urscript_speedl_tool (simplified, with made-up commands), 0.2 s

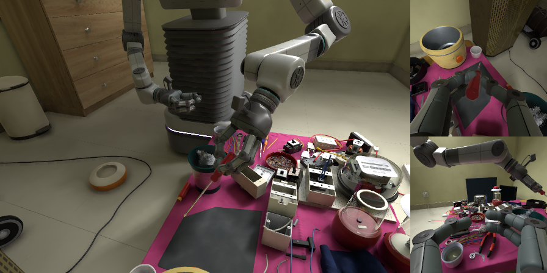R -39 305 690, 88 0 -48, -48 0 -88, 21, tips 0 -20 129, 12 18 130, -12 19 130. L 25 293 338, -58 66 -48, -60 5 80, 4, tips 0 9 144, 12 -12 146, -12 -11 146. Camera 750, -2 55 84, 100 4 0

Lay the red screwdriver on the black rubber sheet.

right: speedl(in_tool([0.000, 0.000, 0.000, 0.00, 0.00, 0.00]), a=5)
right: rq_move(211)
right: set_thumb([0.000, 0.000, 0.000])
right: set_index([0.000, 0.000, 0.000])
right: set_middle([0.000, 0.000, 0.000])
left: speedl(in_tool([-0.087, -0.002, 0.197, 0.03, 0.12, -0.02]), a=5)
left: rq_move(255)
left: set_thumb([0.000, 0.000, 0.000])
left: set_index([0.000, 0.000, 0.000])
left: set_middle([0.000, 0.000, 0.000])
